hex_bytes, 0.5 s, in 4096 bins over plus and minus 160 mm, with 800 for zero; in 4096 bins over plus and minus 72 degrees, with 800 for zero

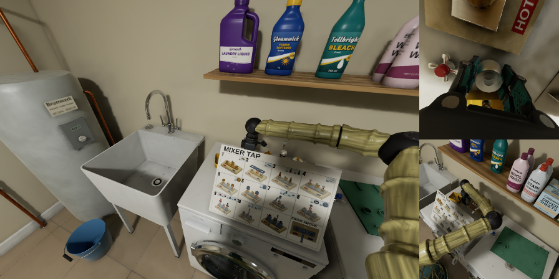R 223 587 649, 0 100 0, -36 0 -93, 48. Base. Camera 1475, 0 56 83, 100 0 0

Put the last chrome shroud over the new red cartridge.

A1172F3A28008099FBA70800800800
